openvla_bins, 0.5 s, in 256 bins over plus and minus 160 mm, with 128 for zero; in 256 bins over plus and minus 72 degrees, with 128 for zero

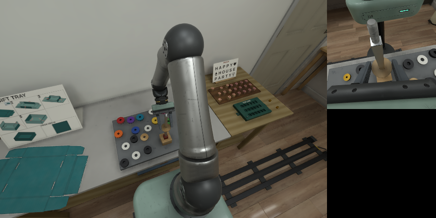R 12 89 731, 16 98 14, -97 18 -14, 49. Base. Head -19 52. Camera 817, 0 -61 -79

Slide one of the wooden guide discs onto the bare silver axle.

128 167 178 128 128 128 90 128 128 128 128 128
